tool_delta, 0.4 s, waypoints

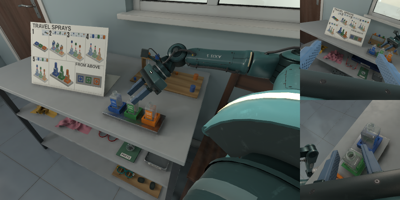R -62 326 408, -74 61 -27, -33 0 94, 44. L -441 147 -56, 6 7 100, 100 -3 -6, 110. Base. Head -41 40. Camera 431, 0 64 77, 100 0 0

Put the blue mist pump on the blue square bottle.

R499518461496498504500 B500500500
